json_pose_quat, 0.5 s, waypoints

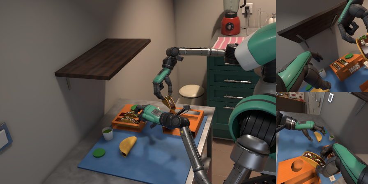R 541 -50 171, -28 12 -95, 57 82 -6, 23, tips 15 26 124, 23 65 125, 6 63 126, -10 42 58, -22 41 53. L 566 111 132, 68 -18 -71, -72 1 -70, 80, tips 15 1 125, 24 -94 126, 6 -94 126, -10 -40 66, -21 -39 59. Base. Camera -59 988 827, 53 -72 -46, -83 -54 -12
{"right": {"position": [0.541, -0.050, 0.171], "rotation": [0.156, -0.298, -0.942, -0.016], "gripper": 0.023, "thumb": [0.015, 0.026, 0.124], "index": [0.023, 0.065, 0.125], "middle": [0.006, 0.063, 0.126], "ring": [-0.010, 0.042, 0.058], "little": [-0.022, 0.041, 0.053]}, "left": {"position": [0.566, 0.111, 0.132], "rotation": [0.207, -0.626, 0.679, -0.322], "gripper": 0.080, "thumb": [0.015, 0.001, 0.125], "index": [0.024, -0.094, 0.126], "middle": [0.006, -0.094, 0.126], "ring": [-0.010, -0.040, 0.066], "little": [-0.021, -0.039, 0.059]}, "base": [0.000, 0.000, 0.000]}

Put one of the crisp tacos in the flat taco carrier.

{"right": {"position": [0.489, -0.071, 0.147], "rotation": [0.084, -0.015, -0.996, -0.014], "gripper": 0.009, "thumb": [0.015, 0.034, 0.123], "index": [0.023, 0.063, 0.125], "middle": [0.006, 0.059, 0.124], "ring": [-0.010, 0.041, 0.058], "little": [-0.021, 0.041, 0.053]}, "left": {"position": [0.609, 0.201, 0.090], "rotation": [-0.026, -0.731, 0.651, -0.201], "ring": [-0.010, -0.040, 0.065]}}
